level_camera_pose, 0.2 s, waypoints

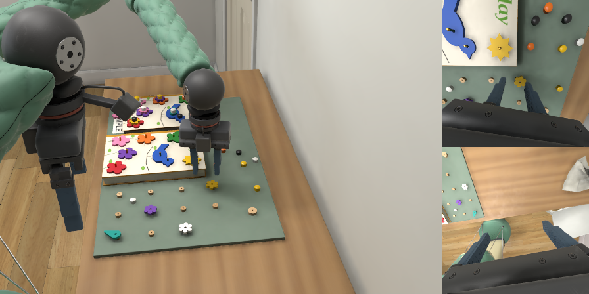R -200 433 536, 0 100 0, 18 0 -98, 110. L -44 714 965, 0 100 0, 100 0 -9, 40. Camera 775, -1 56 83, 100 1 0
R450608384500600500518500402110 L489679491500600500600500491040

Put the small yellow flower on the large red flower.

L492683489500600500599500489040
